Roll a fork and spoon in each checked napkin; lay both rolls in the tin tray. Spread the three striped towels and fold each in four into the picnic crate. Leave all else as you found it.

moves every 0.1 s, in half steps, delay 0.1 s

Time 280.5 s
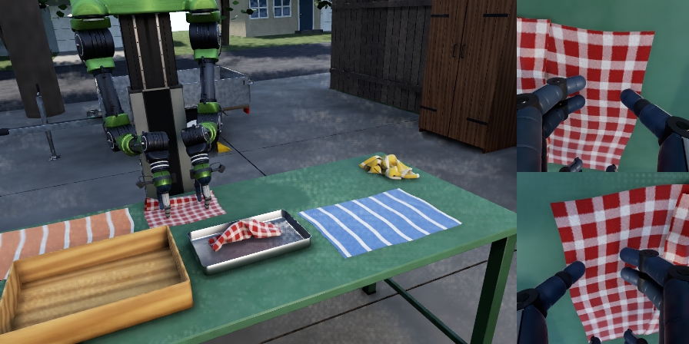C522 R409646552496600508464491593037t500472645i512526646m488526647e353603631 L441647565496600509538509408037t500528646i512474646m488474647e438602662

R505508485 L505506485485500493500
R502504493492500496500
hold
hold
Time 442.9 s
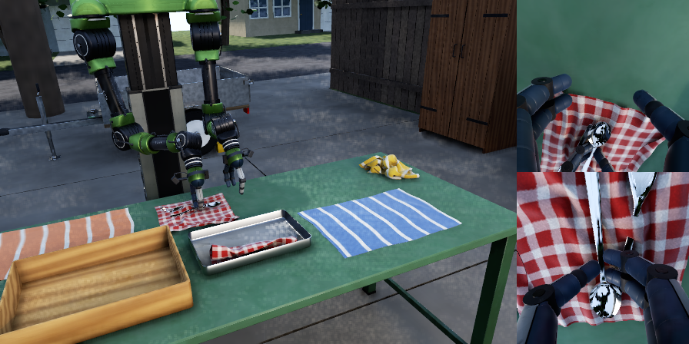C522 R435652569501600500467500594002t500489645i512509647m488508647e358603635 L468643586500600500550500413065t500542646i512459647m488460647e441607684

hold
R500500500t500504499i500496499m500496499
Rt500501500i500499500m500499500
Rt500499500i500501500m500501500
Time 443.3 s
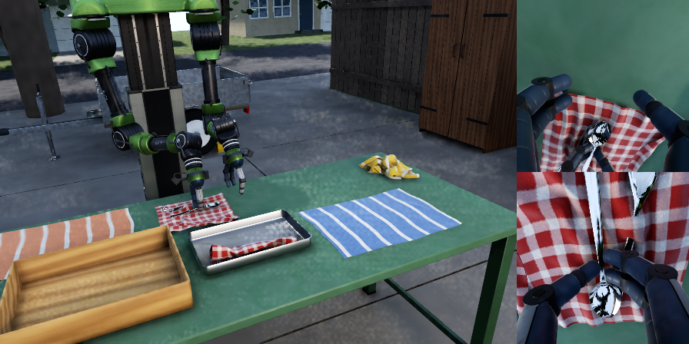C522 R435653569501600500467500594002t500489645i512509647m488508647e359603635 L468643586500600500550500413065t500542646i512459647m488460647e441607684

R499500498t500498500i500502500m500502500
Rt500497500i500504500m500503500
R501498497t500496500i500504500m500504500
Rt500498500i500505500m500505500
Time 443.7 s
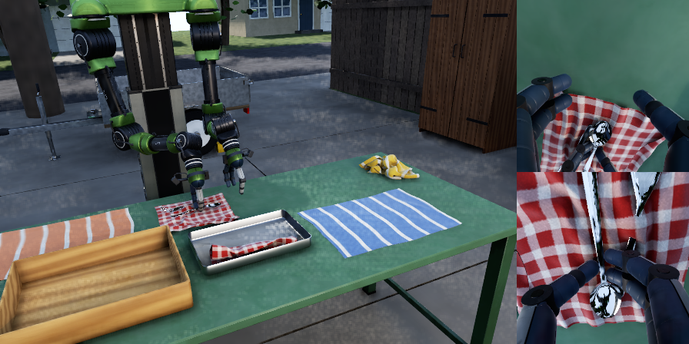C522 R435653568501600500467500594006t500487645i512511647m488510647e359603635 L468643586500600500550500413065t500542646i512459647m488460647e441607684

R500496500t500499500
R498492501t500499501
R498486501m500502500
R496476499t500498500
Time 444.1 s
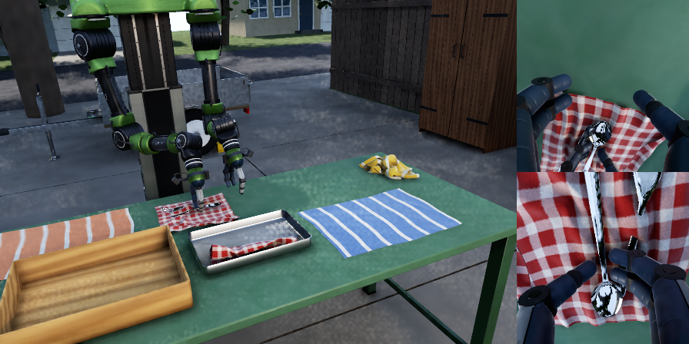C522 R436652568501600500467500594013t500485645i512515647m488515647e359603635 L468643586500600500550500413065t500542646i512459647m488460647e441607684

R496470499
R496474499
R498486501501500502500
hold
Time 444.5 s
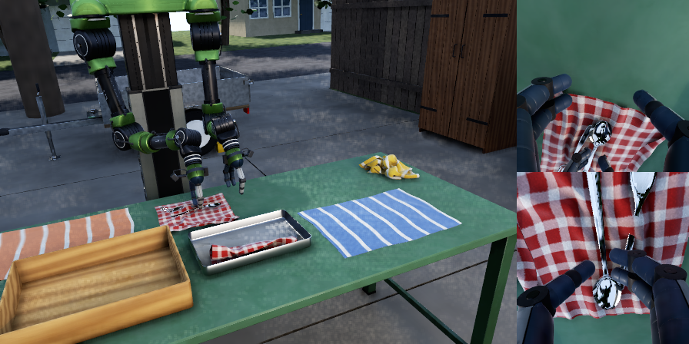C522 R435649568501600500467501594016t500483645i512515647m488516647e359603634 L468643586500600500550500413065t500542646i512459647m488460647e441607684

hold
R499498503
hold
R488492502499502498500t500497500i500504499m500503499 L496500499
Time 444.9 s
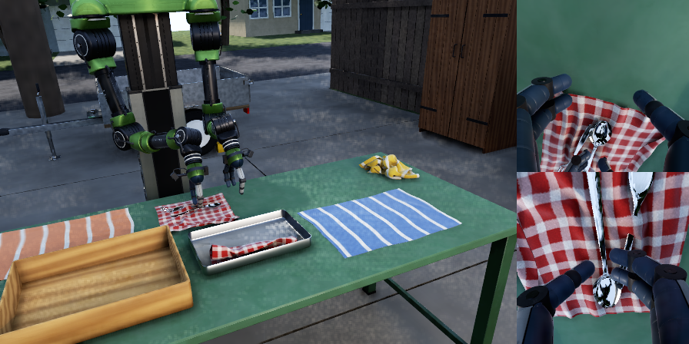C522 R435648568500600500467500594016t500483645i512515647m488516647e360603634 L468643586500600500550500413065t500542646i512459647m488460647e441607684

R468484501500504500500 L489502498
R445478500500508500500t500494500i500507500m500506500 L481506494
R429476502500510500500 L474508492500502500500
R421480505500512500500t500494500i500506500m500506500 L469512490500504500500
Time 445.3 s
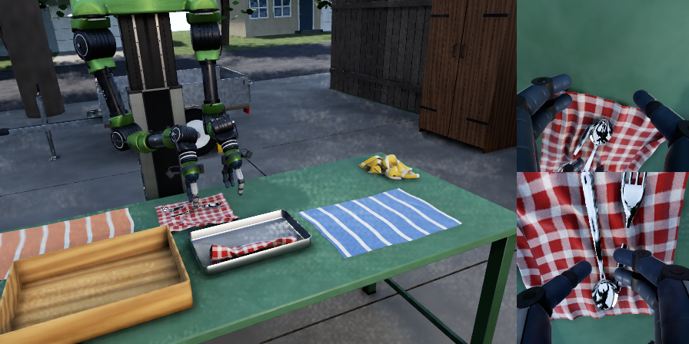C522 R430646568500600500469500595025t500478645i512520646m488520646e357604635 L467644586500600500550500413065t500542646i512459647m488459647e441607684

R417488506500514500500i500504500 L466512489500506500500
R419494510500516500500t500495500i500505500m500506500 L466514487
R417498512500516500500m500504500 L463514485500506500500
R421500515500516500500t500497500i500504500m500504500 L463516485500506500500
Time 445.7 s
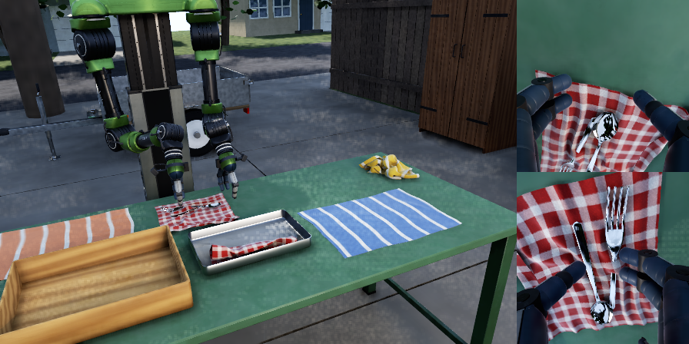C522 R417644569501600500477500597036t500473645i512526647m488526647e349606640 L461646583500600500548500412065t500542646i512459647m488459647e441607683

R423504516501514502500t500498500 L461516486500508500500
R440504515501512502500 L469512490
hold
R485500505 L491502499
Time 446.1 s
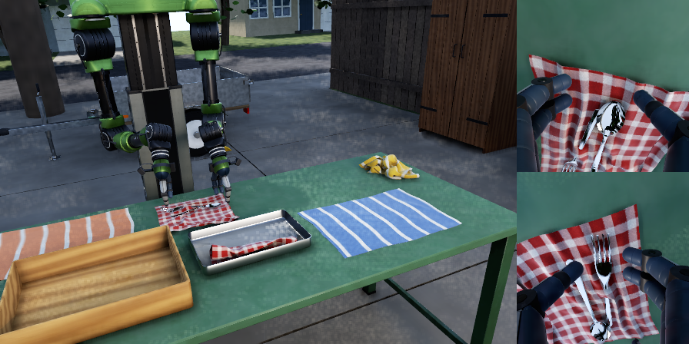C522 R405644571500600500485500599042t500470645i512529647m488529647e341607646 L456648581500600500544500410065t500542646i512459647m488459647e440606682

hold
hold
hold
R498502501i500499500 L501500502
R499508498500498500500i500499500 L501502502
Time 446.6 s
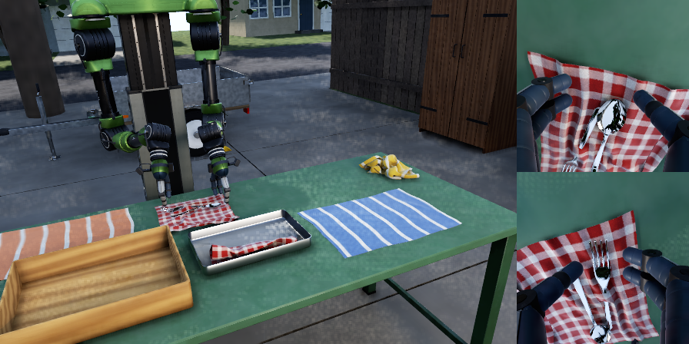C522 R404644571500600500486500599042t500470645i512529647m488529647e341607647 L455649581500600500544500410065t500542646i512459647m488459647e440606682

R499516498500496500500t500504499i500497499m500497499 L501506502
R499520498500494500500t500503500i500497500m500497500 L498508501503500501500
R499522498498494501500i500498500m500498500 L498510501
R499520498 L498510501
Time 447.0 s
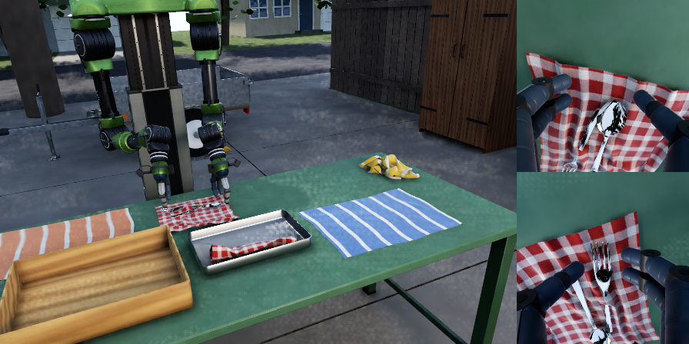C522 R404646571500600500484500599037t500472645i512527646m488527646e340607647 L455650581500600500544501410065t500542646i512459647m488459647e440606682

R499518498499496498500t500503500i500498500m500498500 L501510502
R498516501t500500501i500500501m500499500 L501508502
R498514501t500499500 L501508502
R499512503i500501500m500501500 L499508503
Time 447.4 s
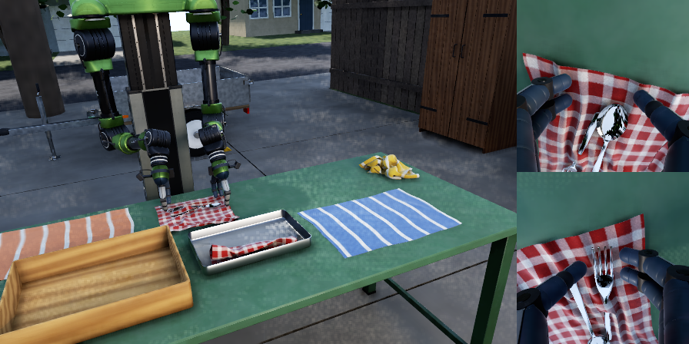C522 R404650570500600500482500598034t500474645i512525647m488525646e340607647 L455651581499600501544502410065t500542646i512459647m488459647e440606681

R499512503 L499510503
R499510503 L498510501
R500510500501500502500 L498510501
R500508500 L498508501
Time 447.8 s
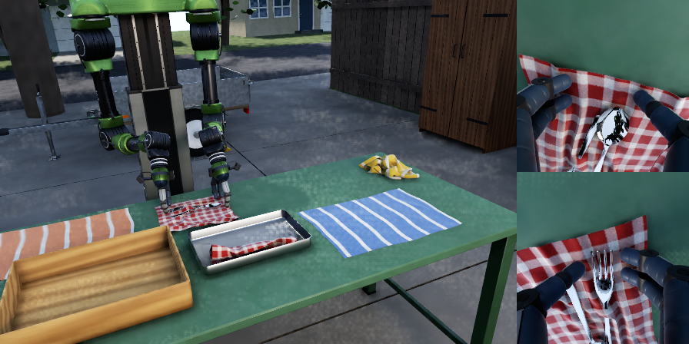C522 R404652570500600500481500598037t500473645i512526647m488526646e339607648 L455653581499600501544502410065t500542646i512459647m488459647e440606681

L501506502
L499506503
Lt500501500
L499506503
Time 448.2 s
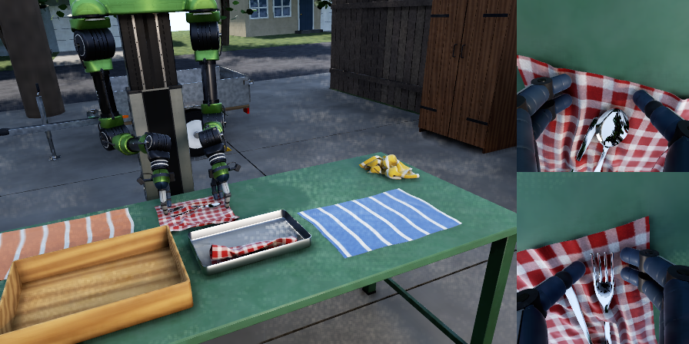C522 R404653570500600501481499598037t500473645i512526647m488526646e340607647 L455654581499600501544501410065t500541645i512459647m488459647e440606682

hold
Lt500501500
Lt500502500
hold
Rt500505500i500495500m500496500
Lm500499500
Ri500495500m500496500
Rt500505500i500495500m500496500
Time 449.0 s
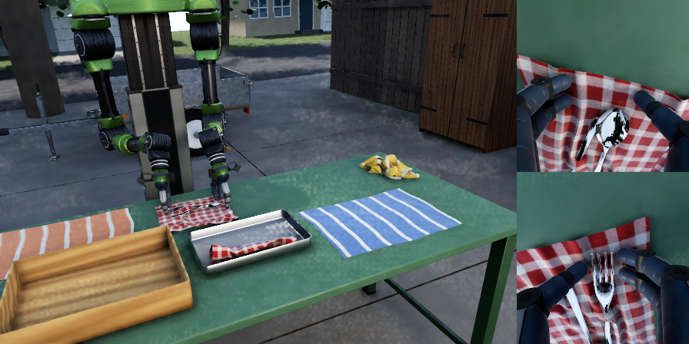C522 R404653570500600501481499598029t500477645i512523647m488523646e340607647 L455654581499600501544501410066t500542645i512459647m488459647e440606681

Ri500495500m500496500
Rt500505500i500495500m500496500 Lt500502501
Rt500505500i500495500m500496500
Rt500499500i500500499m500496500
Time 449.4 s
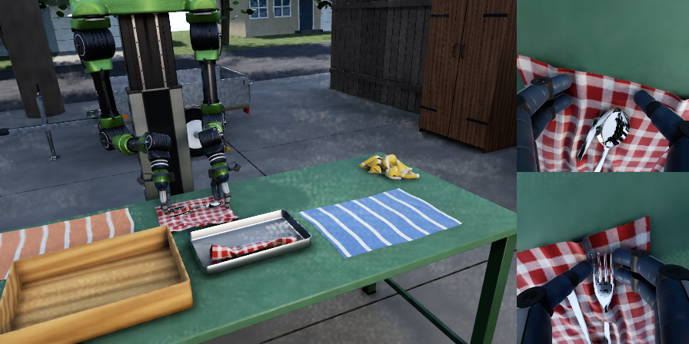C522 R404653570500600501481499598021t500481646i512519647m488519646e340607647 L455654581499600501544501410066t500542645i512459647m488459647e440606681

Rt500499500m500496501
Ri500500499m500496500
Rm500495500
Rt500503499m500498499
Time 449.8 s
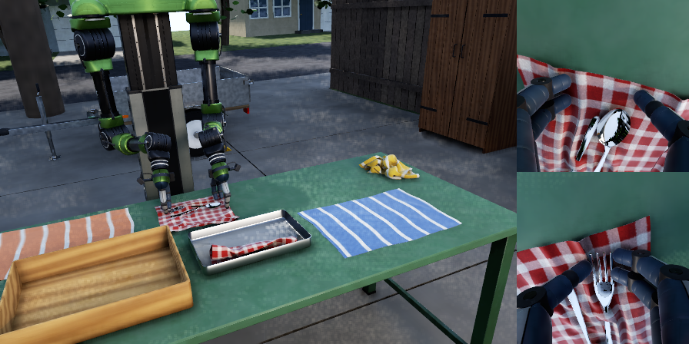C522 R404653570500600501481499598020t500480646i512519646m488515647e340607647 L455654581500600501544501410066t500542646i512459647m488459647e440606682

Rt500506498i500497499m500497498
Rt500508498i500495499m500496498
Rt500508498m500496499
Rt500507498i500494499m500495499
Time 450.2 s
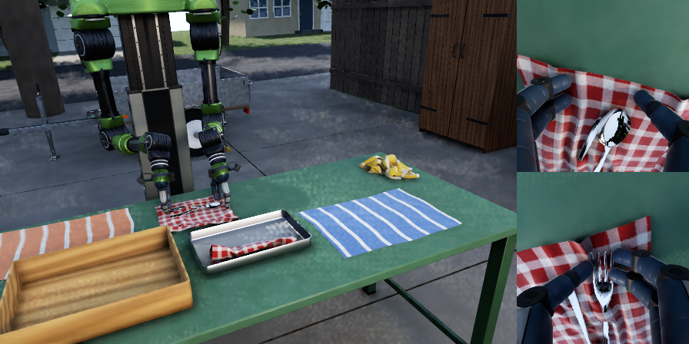C522 R404653570500600501481499598017t500482645i512519646m488513646e340607647 L455654581500600501544501410066t500542646i512459647m488459647e440606682

Rt500508497i500493498 Lt500502500
R499502503m500494498
hold
Lt500501500
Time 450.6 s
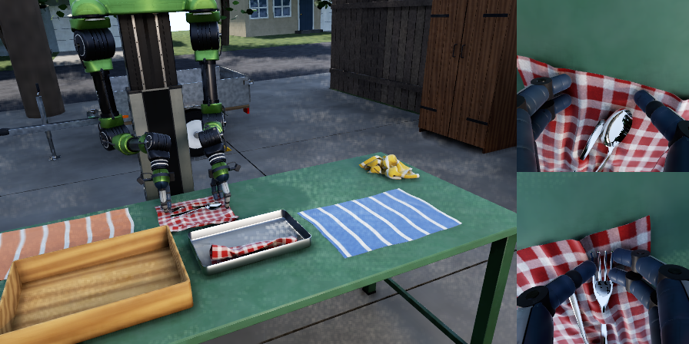C522 R404653570500600501481499598014t500485644i512518647m488513646e340607647 L455654581500600501544501410066t500543646i512459647m488459647e440606682

Li500499500
Rm500496499
hold
hold
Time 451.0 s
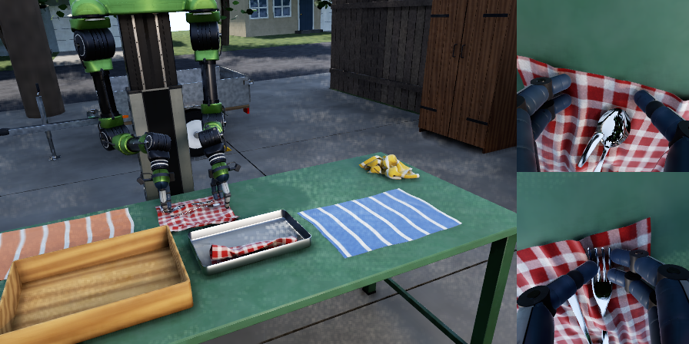C522 R404653570500600500481500598011t500486643i512517646m488511646e340607647 L455654581499600501544501410066t500542645i512459647m488459647e440606681

hold
R500500500 Lm500501500
R498498501
hold
R496496499
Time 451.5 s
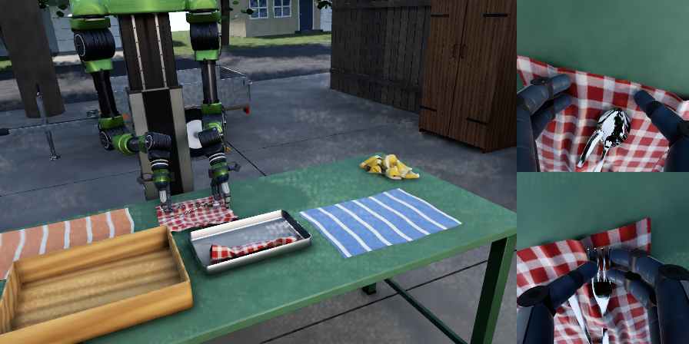C522 R404653570500600501481499598011t500486644i512517646m488511646e340607647 L455654581499600501544501410066t500542645i512459647m488459647e440606681

R494496500
R491496499 Lt500501500
R491498499
R491498499
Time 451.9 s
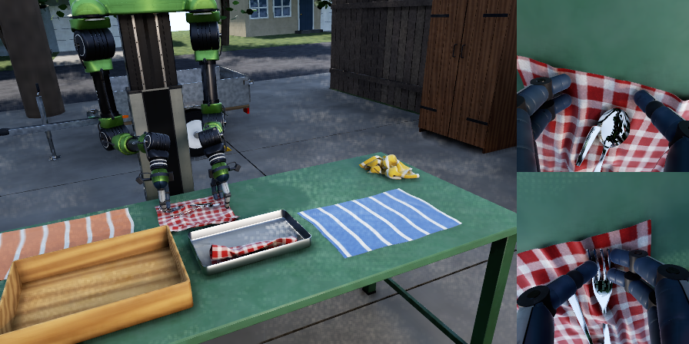C522 R403652570500600501481499598010t500486644i512516646m488511646e339607648 L455654581499600501544501410066t500542645i512459646m488459647e440606682

R489498500
R487498498 Li500500501
R485498499 Li500500501
R484498497 Li500500501
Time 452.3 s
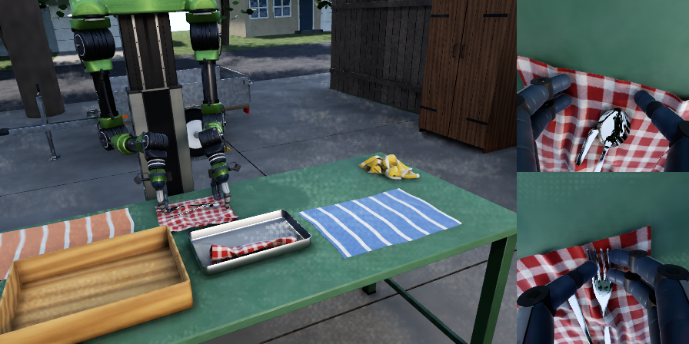C522 R401652570500600501481499598010t500486644i512516646m488511646e339607648 L455654581499600501544501410066t500542645i512459647m488459647e440606681

R484498497 Li500500499
R482498498 Li500500499
R480498497
R478498497 Lm500499500
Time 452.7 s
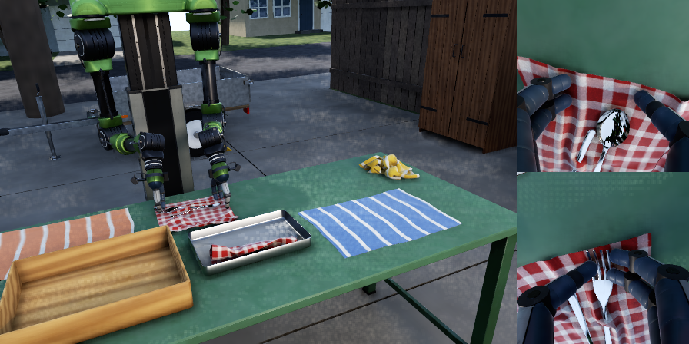C522 R398652569500600501481499598010t500486644i512516646m488511646e338607649 L455654581499600501544501410066t500542645i512459646m488459647e440606681

R476498498 Lt500500501i500500501
R480500498
R485500499
R491498499
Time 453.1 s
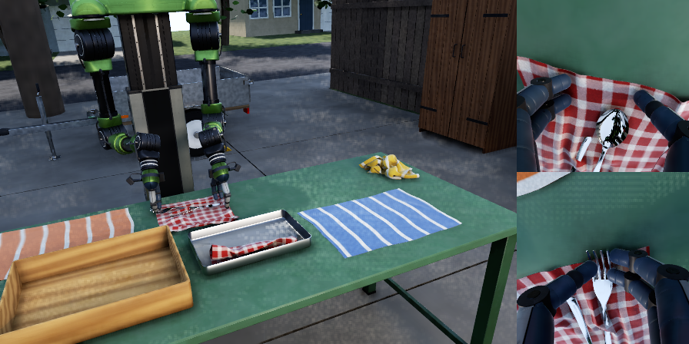C522 R395652568500600501482499598010t500486644i512515646m488511646e337607651 L455654581499600501544501410066t500542646i512459647m488459647e440606682

R496498499
hold
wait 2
R498500501 Lt500501500
R496500499
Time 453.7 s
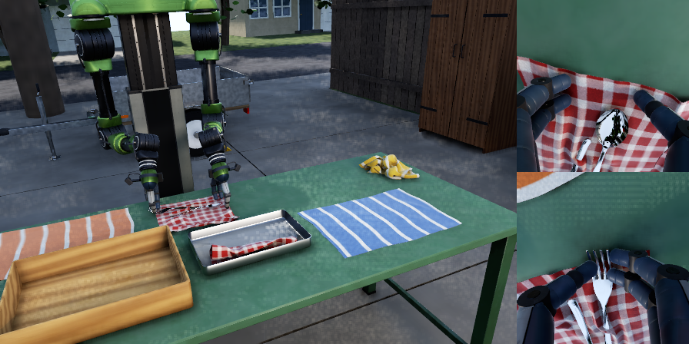C522 R394652568500600501481499598010t500486644i512515646m488511646e336607651 L455654581500600501544501410066t500542646i512459647m488459647e440606682

R489500500
R485498499
R482498498
R480500497
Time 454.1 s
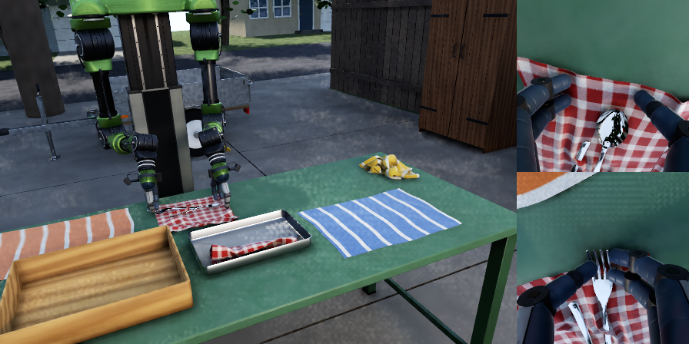C522 R392652568500600501481499598010t500486644i512515646m488511646e336607652 L455654581499600501544501410066t500542646i512459647m488459647e440606681

R480500497
R480500498
R480500498
R480500498
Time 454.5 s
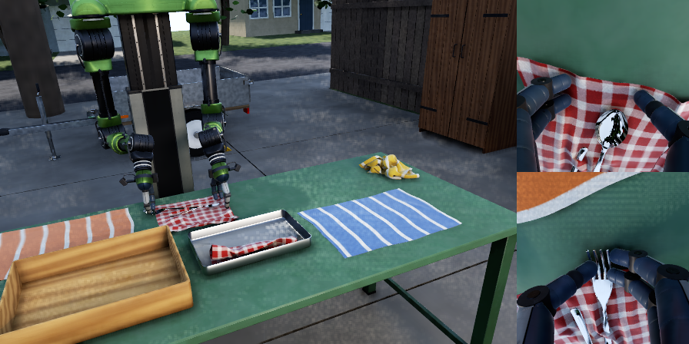C522 R389652567500600501481499598010t500486644i512515646m488511646e335607653 L455654581499600501544501410066t500542646i512459647m488459647e440606681

R480500497
R480498497 Li500500499
R480498497 Lt500500499
R480500497
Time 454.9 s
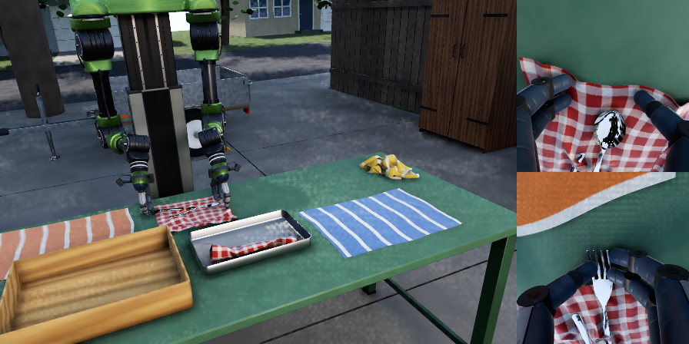C522 R386652567500600501481499598010t500486644i512516646m488511646e334607654 L455654581499600501544501410066t500542646i512460646m488459647e440606681

R480500498 Li500499500
R480500498 Lm500501500
R480500498 Lt500500501i500500501
R480500498
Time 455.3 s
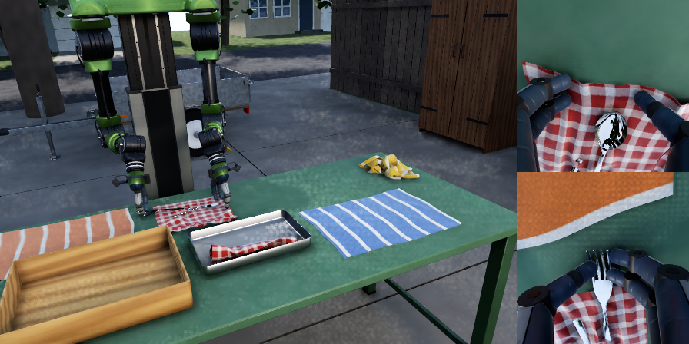C522 R383652566500600501481499598010t500486644i512515646m488511646e334607655 L455654581499600501544501410066t500542645i512459646m488459646e440606681

R480500498
R480500497
R482500498
R487500498
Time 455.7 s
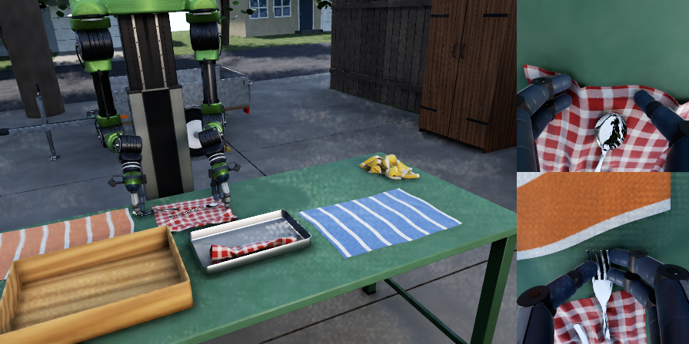C522 R380652565500600501481499598010t500486644i512515646m488511646e333607656 L455654581499600501544501410065t500542645i512459647m488459646e440606681

hold
hold
Li500499500
hold
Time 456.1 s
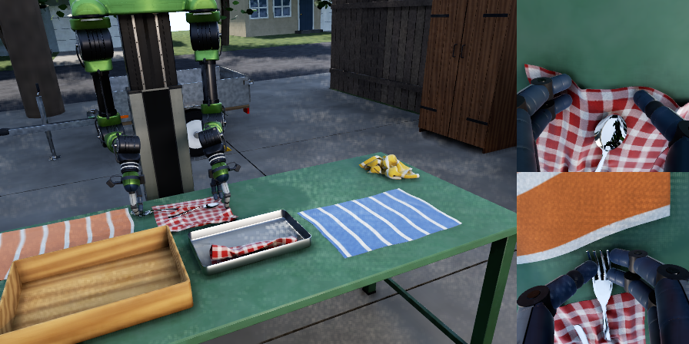C522 R379652565500600501481499598010t500486644i512515646m488511646e333607657 L455654580499600501544501410065t500542645i512459647m488459646e440606681

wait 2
Lt500501501
hold
R494498500
R491496499 Lt500502500
R487494498
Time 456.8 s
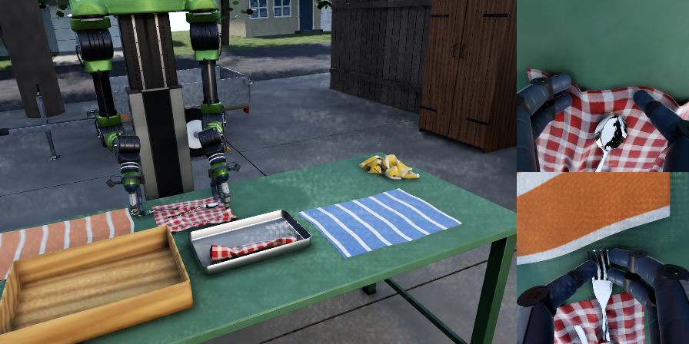C522 R379652565500600501481499598010t500486644i512515646m488511646e333607657 L455654580499600500544501410065t500542646i512459646m488459646e440606682

R487492498 Li500500501
R485494499
R485494499
R483496500
